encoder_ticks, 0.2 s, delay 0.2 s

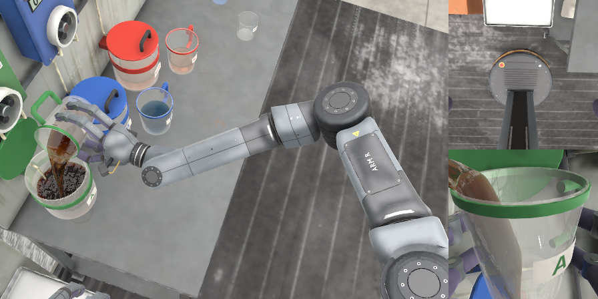R joints 59 68 -91 94 131 41 -34, 805 -453 261, 100 -6 -3, 2 -22 98, 93, tips 22 -57 176, 22 56 176, -22 52 176, -22 -54 176. L joints 96 30 -83 94 -84 100 -25, 536 -12 460, 0 0 -100, 0 -100 0, 151, tips 22 88 176, 22 -88 176, -22 -88 176, -22 88 176. Torso joints 852. Camera 368 -57 1173, 6 -46 -88, -95 -31 10
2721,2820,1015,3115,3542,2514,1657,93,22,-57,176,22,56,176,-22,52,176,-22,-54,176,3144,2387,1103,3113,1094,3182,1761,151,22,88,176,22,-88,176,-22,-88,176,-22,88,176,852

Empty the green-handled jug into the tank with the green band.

2724,2814,1008,3119,3532,2538,1569,79,22,-26,172,22,12,168,-22,10,167,-22,-11,167,3144,2388,1103,3114,1095,3181,1761,151,22,88,176,22,-88,176,-22,-88,176,-22,88,176,852
